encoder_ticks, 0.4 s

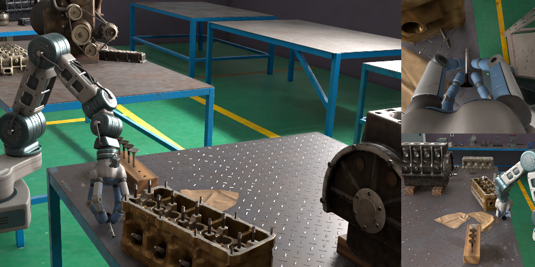R joints -41 85 16 127 30 19 172, 335 -259 790, -16 -51 -85, -66 70 -29, 28, tips 0 -23 158, 23 0 158, 0 23 157, -24 0 158. Torso joints 454. Camera -153 -1674 1501, 45 84 -30, 88 -47 4
1583,3011,2225,3493,2395,2267,4008,28,0,-23,158,23,0,158,0,23,157,-24,0,158,454

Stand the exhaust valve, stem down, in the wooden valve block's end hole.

1528,3065,2266,3454,2394,2264,4011,28,0,-24,158,23,0,158,0,23,158,-24,0,158,451
